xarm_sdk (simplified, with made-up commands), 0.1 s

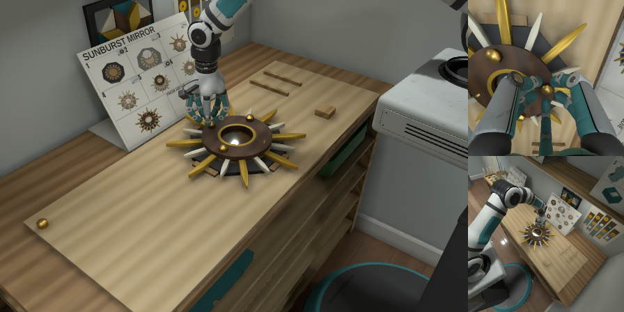R 632 225 96, 0 0 -100, 71 -70 0, 34, tips 0 -24 146, 23 -7 146, 14 20 146, -15 20 146, -23 -8 146. Base. Camera -110 898 743, 54 -57 -62, -72 -69 1
arm.set_servo_cartesian([632.0, 224.8, 96.0, 179.8, -0.2, 45.3])
arm.set_gripper_position(181)
arm.move_thumb(0.0, -24.4, 146.2)
arm.move_index(23.3, -7.4, 146.1)
arm.move_middle(14.4, 20.4, 146.4)
arm.move_ring(-14.7, 20.3, 146.1)
arm.move_little(-23.4, -7.6, 146.3)
base.move(0.0, 0.0, 0.0)

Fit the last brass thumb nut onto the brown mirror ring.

arm.set_servo_cartesian([631.6, 225.2, 96.1, 179.7, -0.1, 45.3])
arm.set_gripper_position(184)
arm.move_thumb(0.0, -24.6, 146.2)
arm.move_index(23.7, -7.4, 146.2)
arm.move_middle(14.7, 20.8, 146.4)
arm.move_ring(-15.0, 20.6, 146.2)
arm.move_little(-23.8, -7.6, 146.7)
base.move(-1.4, 17.1, 0.0)
